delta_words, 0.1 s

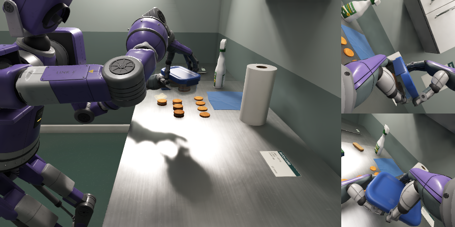R 39 242 858, 6 100 3, 87 -7 49, 94, tips 16 -10 123, 21 100 125, 4 99 125, -12 99 122. L 26 271 878, 52 -19 -84, -85 -1 -52, 73, tips 10 -3 125, 20 -91 126, 4 -91 125, -13 -90 122. Camera 450, 0 43 90, 100 -1 0

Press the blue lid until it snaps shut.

R down 1 tipaway 0 close 15t500522503i500491502m500493500r501495501 L up 1 tipaway 0 open 2t500502500i500499500m500500500r500500500
